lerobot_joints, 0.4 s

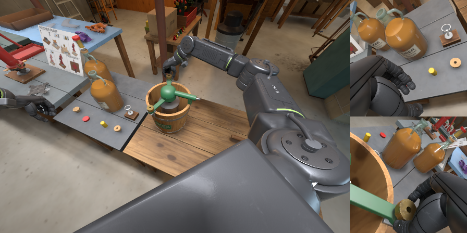R joints 75 48 -73 73 98 -58 -32, 629 -244 269, 1 1 -100, 64 77 2, 14, tips 14 20 104, 13 57 105, 5 37 58, -9 35 52, -18 34 47. L joints 109 58 -114 90 99 -59 5, 562 299 313, -22 8 -97, -88 42 23, 23, tips 13 -21 105, 18 -56 106, 4 -57 106, -11 -57 103, -23 -59 92. Torso joints 753. Base. Camera 120 -31 691, 50 -25 -83, -44 -90 0
{"right_j1.pos": 74.8, "right_j2.pos": 47.6, "right_j3.pos": -73.4, "right_j4.pos": 72.6, "right_j5.pos": 98.0, "right_j6.pos": -58.4, "right_j7.pos": -32.5, "right_grip.pos": 17, "right_thumb_x.pos": 14.0, "right_thumb_y.pos": 20.5, "right_thumb_z.pos": 104.4, "right_index_x.pos": 13.4, "right_index_y.pos": 56.7, "right_index_z.pos": 105.4, "right_middle_x.pos": 5.4, "right_middle_y.pos": 37.3, "right_middle_z.pos": 57.8, "right_ring_x.pos": -8.5, "right_ring_y.pos": 35.2, "right_ring_z.pos": 52.1, "right_little_x.pos": -18.5, "right_little_y.pos": 33.9, "right_little_z.pos": 47.1, "left_j1.pos": 108.8, "left_j2.pos": 57.8, "left_j3.pos": -113.7, "left_j4.pos": 90.1, "left_j5.pos": 99.3, "left_j6.pos": -58.6, "left_j7.pos": 4.9, "left_grip.pos": 28, "left_thumb_x.pos": 12.6, "left_thumb_y.pos": -21.5, "left_thumb_z.pos": 104.7, "left_index_x.pos": 17.6, "left_index_y.pos": -56.4, "left_index_z.pos": 105.7, "left_middle_x.pos": 3.7, "left_middle_y.pos": -57.0, "left_middle_z.pos": 105.9, "left_ring_x.pos": -10.5, "left_ring_y.pos": -57.4, "left_ring_z.pos": 102.5, "left_little_x.pos": -23.4, "left_little_y.pos": -58.7, "left_little_z.pos": 91.6, "t1.pos": 753.3, "forward.pos": 0.0, "left.pos": 0.0, "turn_left.pos": 0.0}

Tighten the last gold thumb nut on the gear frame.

{"right_j1.pos": 74.9, "right_j2.pos": 47.6, "right_j3.pos": -73.3, "right_j4.pos": 72.5, "right_j5.pos": 98.0, "right_j6.pos": -58.5, "right_j7.pos": -32.4, "right_grip.pos": 27, "right_thumb_x.pos": 9.8, "right_thumb_y.pos": 15.1, "right_thumb_z.pos": 104.6, "right_index_x.pos": 16.2, "right_index_y.pos": 61.6, "right_index_z.pos": 105.6, "right_middle_x.pos": 5.4, "right_middle_y.pos": 37.3, "right_middle_z.pos": 57.2, "right_ring_x.pos": -8.5, "right_ring_y.pos": 35.2, "right_ring_z.pos": 51.7, "right_little_x.pos": -18.1, "right_little_y.pos": 34.0, "right_little_z.pos": 46.7, "left_j1.pos": 108.7, "left_j2.pos": 57.7, "left_j3.pos": -113.7, "left_j4.pos": 90.0, "left_j5.pos": 99.3, "left_j6.pos": -58.5, "left_j7.pos": 4.9, "left_grip.pos": 28, "left_thumb_x.pos": 12.6, "left_thumb_y.pos": -21.5, "left_thumb_z.pos": 104.7, "left_index_x.pos": 17.6, "left_index_y.pos": -56.4, "left_index_z.pos": 105.8, "left_middle_x.pos": 3.2, "left_middle_y.pos": -56.8, "left_middle_z.pos": 105.8, "left_ring_x.pos": -10.6, "left_ring_y.pos": -58.1, "left_ring_z.pos": 102.7, "left_little_x.pos": -23.6, "left_little_y.pos": -58.5, "left_little_z.pos": 91.7, "t1.pos": 753.4, "forward.pos": 0.0, "left.pos": -0.1, "turn_left.pos": 0.0}
